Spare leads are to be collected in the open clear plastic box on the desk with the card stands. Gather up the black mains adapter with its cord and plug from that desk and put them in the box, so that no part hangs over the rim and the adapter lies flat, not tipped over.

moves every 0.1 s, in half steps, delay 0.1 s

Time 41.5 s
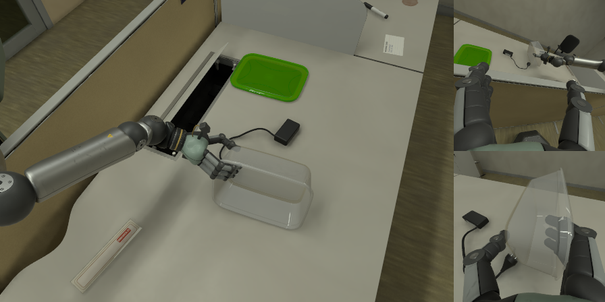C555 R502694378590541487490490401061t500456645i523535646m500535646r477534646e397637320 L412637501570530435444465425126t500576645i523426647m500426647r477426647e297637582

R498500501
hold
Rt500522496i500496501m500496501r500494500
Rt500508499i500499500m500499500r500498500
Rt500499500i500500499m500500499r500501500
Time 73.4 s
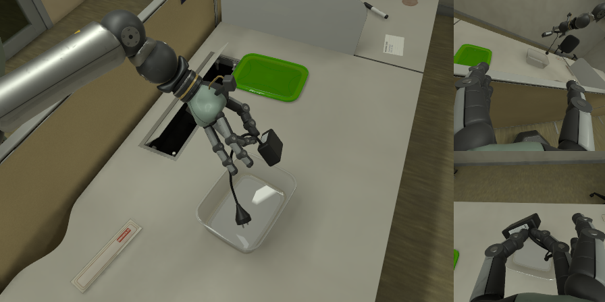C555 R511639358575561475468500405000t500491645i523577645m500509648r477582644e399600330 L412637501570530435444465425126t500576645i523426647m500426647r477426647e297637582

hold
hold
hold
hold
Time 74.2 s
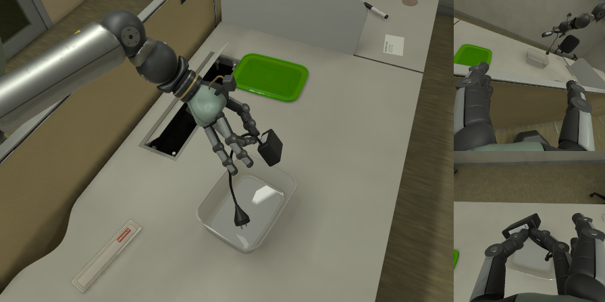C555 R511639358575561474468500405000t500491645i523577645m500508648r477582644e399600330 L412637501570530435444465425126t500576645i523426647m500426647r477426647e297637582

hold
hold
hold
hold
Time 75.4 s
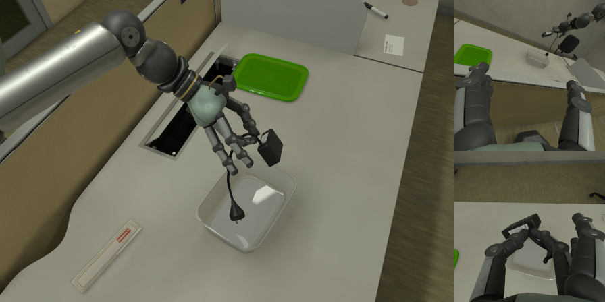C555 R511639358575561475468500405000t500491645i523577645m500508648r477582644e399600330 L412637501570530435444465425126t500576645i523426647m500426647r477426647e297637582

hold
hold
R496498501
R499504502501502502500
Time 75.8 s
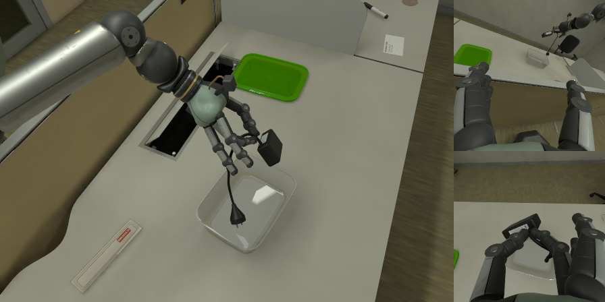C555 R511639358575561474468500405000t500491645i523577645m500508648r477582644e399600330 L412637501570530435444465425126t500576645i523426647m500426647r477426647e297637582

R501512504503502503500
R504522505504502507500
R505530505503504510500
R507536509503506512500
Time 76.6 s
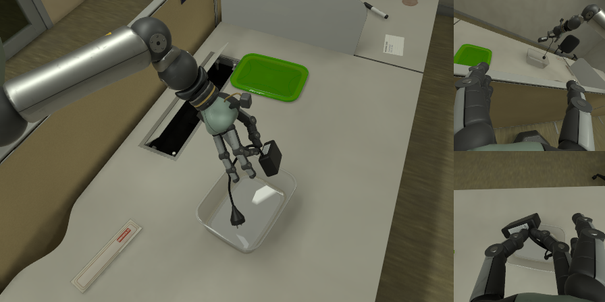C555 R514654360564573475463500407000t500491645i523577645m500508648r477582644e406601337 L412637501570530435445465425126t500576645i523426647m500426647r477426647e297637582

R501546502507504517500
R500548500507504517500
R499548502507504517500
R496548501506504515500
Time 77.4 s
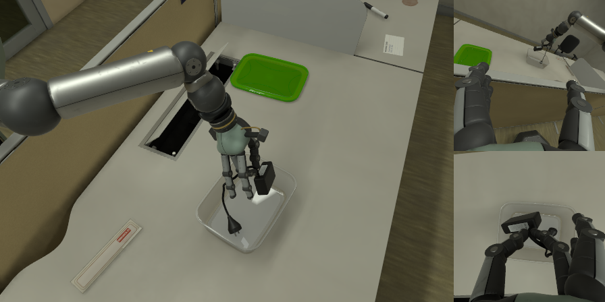C555 R514677361542588480458500409000t500491645i523577645m500508648r477582644e414607348 L412637501570530435445465425126t500576645i523426647m500426647r477426647e297637582

R492550500508502512500
R492548500508502512500
R492546502506502513500
R494540502505502511500
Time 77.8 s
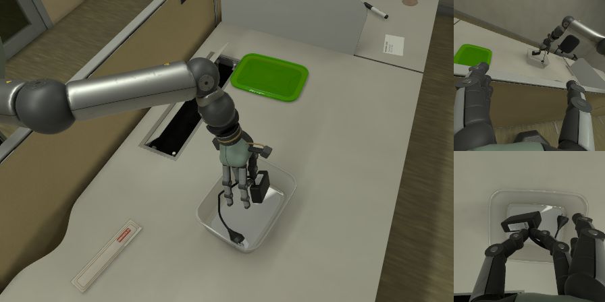C555 R513689361532593485456500410000t500491645i523577645m500508648r477582644e418613353 L412637501570530435445465425126t500576645i523426647m500426647r477426647e297637582

R494534502505502509500
R494526500504502507500
R494518500504500505500
R496506499
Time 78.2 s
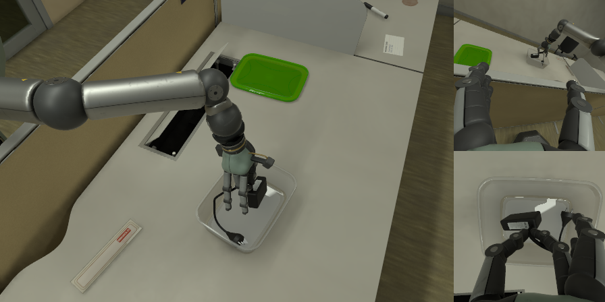C555 R512697361525596487455500411000t500491645i523577645m500508648r477582644e421617359 L412637501570530435445465425126t500576645i523426647m500426647r477426647e297637582

hold
R496496501
hold
hold
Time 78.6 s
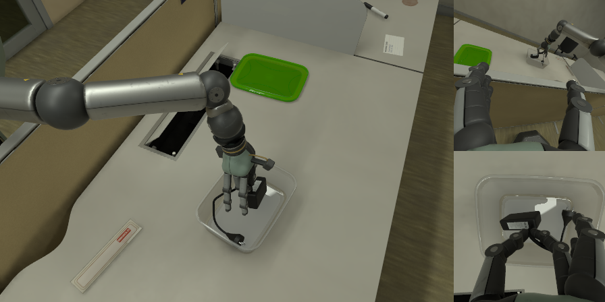C555 R512697361525596488455500410000t500491645i523577645m500508648r477582644e421618360 L412637501570530435444465425126t500576645i523426647m500426647r477426647e297637582

hold
hold
hold
R495506505
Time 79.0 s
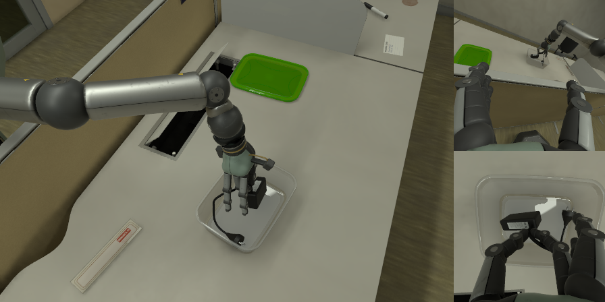C555 R512697361525596488455500410000t500491645i523577645m500508648r477582644e421618360 L412637501570530435445465425126t500576645i523426647m500426647r477426647e297637582

R494516510
R496522507
R496522499500500500500
R499518490
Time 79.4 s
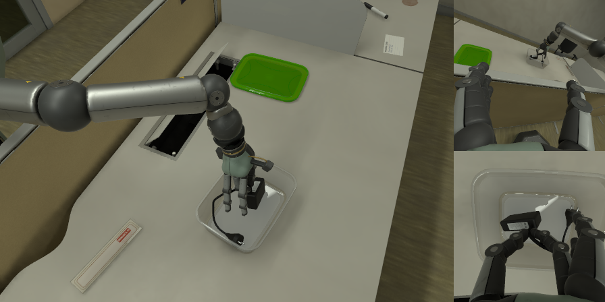C555 R512702363525596488455500411000t500491645i523577645m500508648r477582644e422620360 L412637501570530435444465425126t500576645i523426647m500426647r477426647e297637582

R502512483
R501510481
R499510482
R500512484
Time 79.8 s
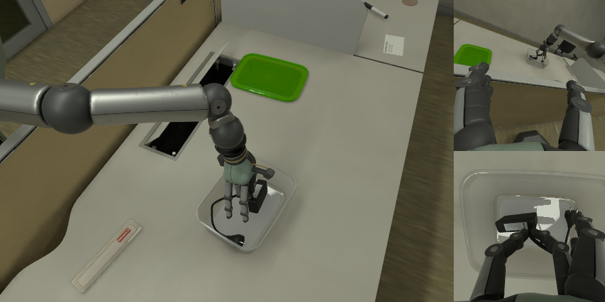C555 R513705359524596488455500411000t500491645i523577645m500508648r477582644e422622361 L412637501570530435444465425126t500576645i523426647m500426647r477426647e297637582

R500510485
R500504492
R497500497
R496498499
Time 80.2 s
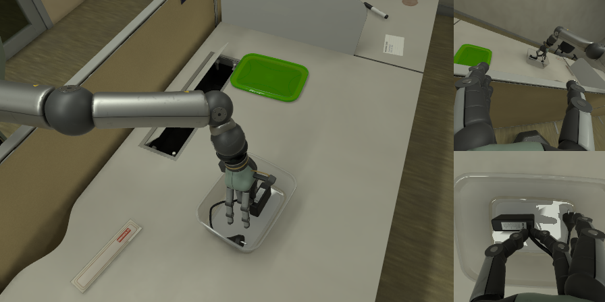C555 R514707357524596488455500410000t500491645i523577645m500508648r477582644e422624362 L412637501570530435445465425126t500576645i523426647m500426647r477426647e297637582

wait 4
R496498499
hold
hold
hold
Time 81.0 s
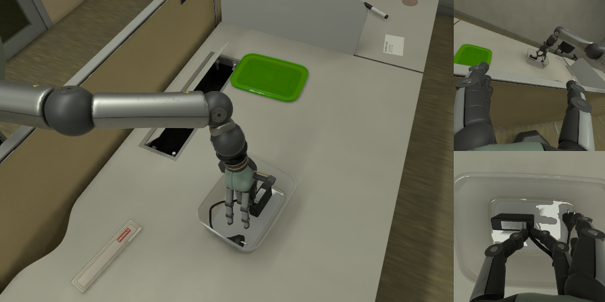C555 R513708357525596488455500411000t500491645i523577645m500508648r477582644e422625361 L412637501570530435444465425126t500576645i523426647m500426647r477426647e297637582

R501498498
R505498495
R507498494
R507496494
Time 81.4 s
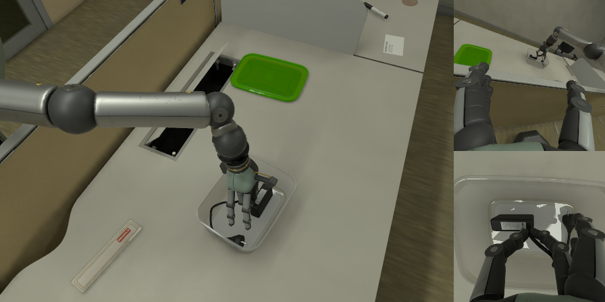C555 R514708356524596488455500411000t500491645i523577645m500508648r477582644e423625363 L412637501570530435445465425126t500576645i523426647m500426647r477426647e297637582

hold
R498496499
hold
hold
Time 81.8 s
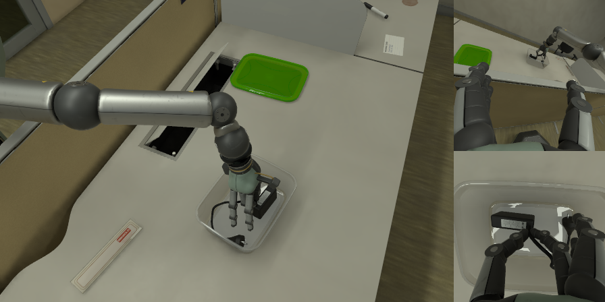C555 R516708355524596488455500410000t500491645i523577645m500508648r477582644e424627367 L412637501570530435444465425126t500576645i523426647m500426647r477426647e297637582

hold
R496498501t500514493i500502499m500475486r500501499
Rt500505496i500510495m500488492r500508495
Rt500491500i500517490m500506498r500515490
Rt500485500i500520487m500514499r500516489
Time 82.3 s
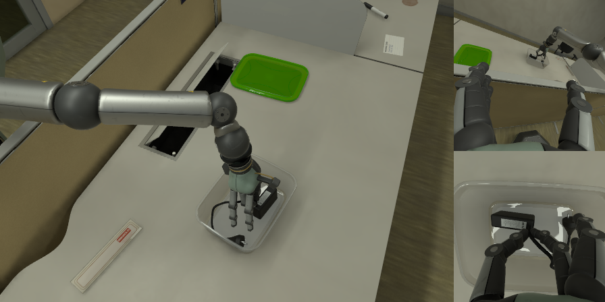C555 R516708355524596488455500410000t500491645i523580644m500508647r477584643e424627368 L412637501570530435444465425126t500576645i523426647m500426647r477426647e297637582

Rt500483501i500513491m500516500r500512491
Rt500489500i500509494m500513500r500508493
Rt500495500i500505496m500505500
Ri500504497
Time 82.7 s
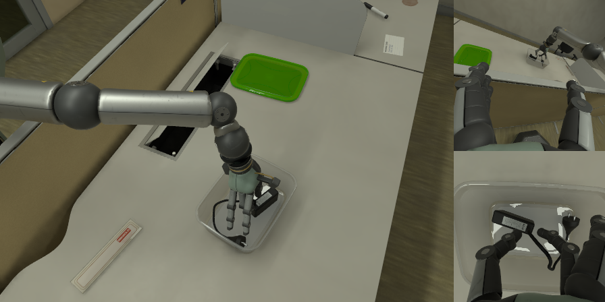C555 R516708355525596488455500411028t500476645i523599632m500523646r477600631e424627367 L412637501570530435444465425126t500576645i523426647m500426647r477426647e297637582

R496496499m500499500
R496492499
R494486500
R494484500
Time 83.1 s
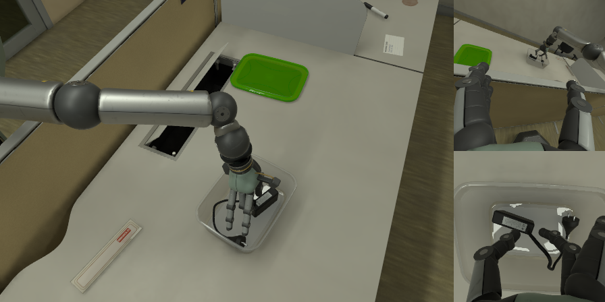C555 R516707355525596488455500411031t500475645i523603629m500524646r477602629e424627368 L412637501570530435444465425126t500576645i523426647m500426647r477426647e297637582

R494484500
R494484502
R492482502
R490478501497500497500
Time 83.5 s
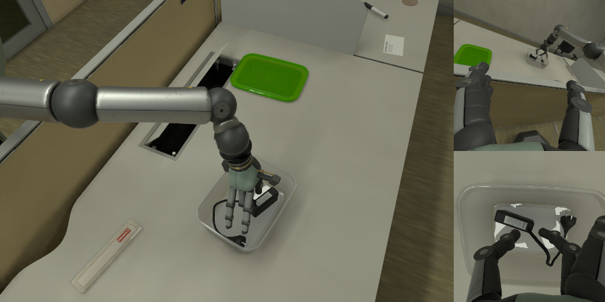C555 R516704355525596488455500410030t500475645i523603629m500523646r477602629e424625367 L412637501570530435444465425126t500576645i523426647m500426647r477426647e297637582

R490470501496500493500
R488456503495498491500
R485448506497498490500
R479448508498498492500
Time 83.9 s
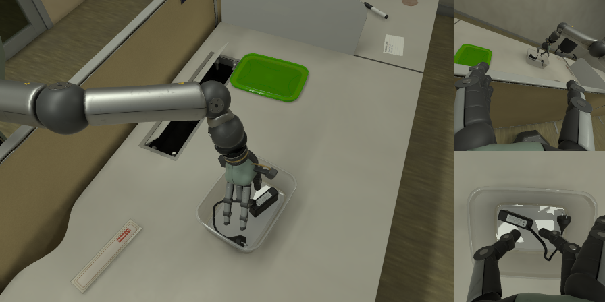C555 R514698356529595485456500410030t500475645i523603629m500523646r477602629e421619357 L412637501570530435444465425126t500576645i523426647m500426647r477426647e297637582

R475452507495498491500
R472456506494496485500
R465454508492492477500
R453444511488490472500e445478422
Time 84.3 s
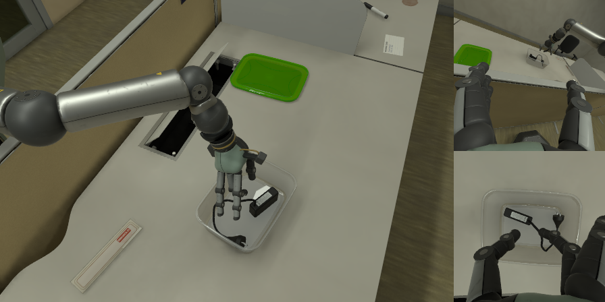C555 R510687357537591483458500409030t500475645i523603629m500523646r477602629e414613345 L412637501570530435444465425126t500576645i523426647m500426647r477426647e297637582

R442436516487490468500
R437432520489490468500
R441436518490488470500
R447440517488490470500
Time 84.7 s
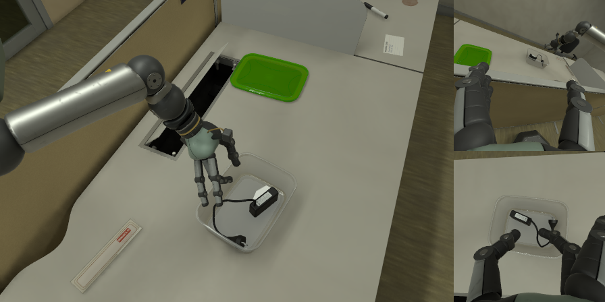C555 R499673360559578479464501407030t500475645i523603629m500523646r477602629e401610327 L412637501570530435444465425126t500576645i523426647m500426647r477426647e297637582

R452446513489492474500
R463460510493494481500
R477474506495496489500
R490488503
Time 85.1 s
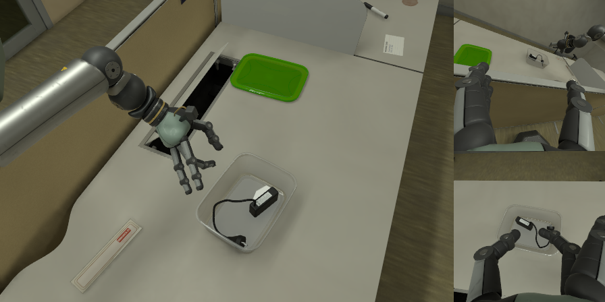C555 R490662362574564477470500404030t500475645i523603629m500523646r477602629e394612319 L412637501570530435444465425126t500576645i523426647m500426647r477426647e297637582

hold
R498498501
hold
hold
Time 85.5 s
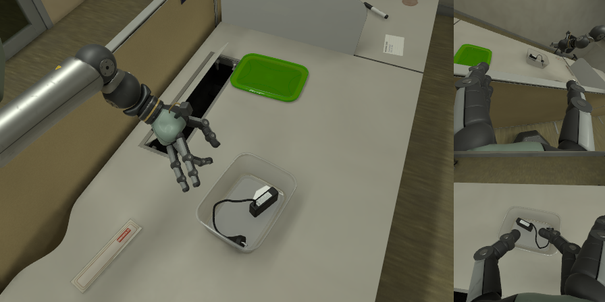C555 R489661363575562477471500404030t500475645i523603629m500523646r477602629e393612319 L412637501570530435444465425126t500576645i523426647m500426647r477426647e297637582

hold
hold
hold
hold
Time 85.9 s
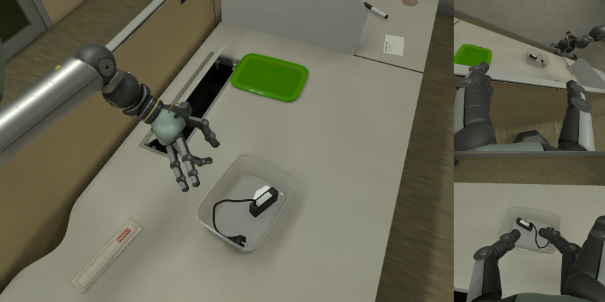C555 R489660363575562477471500404030t500475645i523603629m500523646r477602629e393612319 L412637501570530435444465425126t500576645i523426647m500426647r477426647e297637582

hold
hold
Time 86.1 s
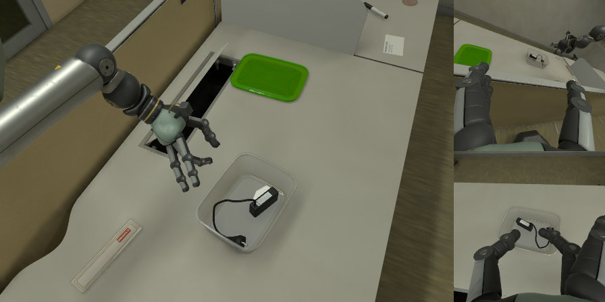C555 R489661363575562477471500404030t500475645i523603629m500523646r477602629e393612319 L412637501570530435444465425126t500576645i523426647m500426647r477426647e297637582

hold
hold
hold
hold
hold
hold
hold
hold
hold
hold
R498498499
done
